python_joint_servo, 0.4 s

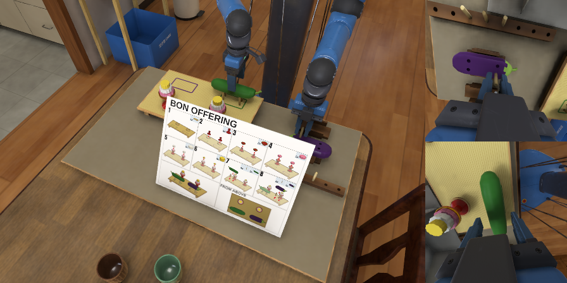R joints -32 -7 111 -1 -103 122, 345 -52 871, 1 0 -100, -100 0 -1, 64. L joints 0 -8 101 0 -86 0, 419 217 817, 14 1 -99, 0 -100 -1, 20. Torso joints 755. Base. Camera 1095 247 1595, -53 -29 -80, -44 90 -3
right.servo_j([-0.560, -0.126, 1.938, -0.009, -1.801, 2.129])
right.gripper.move(0.064)
left.servo_j([-0.001, -0.132, 1.768, -0.008, -1.501, 0.005])
left.gripper.move(0.020)
torso.move(0.755)
base.move(0.000, 0.000, 0.000)

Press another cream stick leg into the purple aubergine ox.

left.servo_j([0.000, -0.136, 1.828, -0.007, -1.556, 0.003])
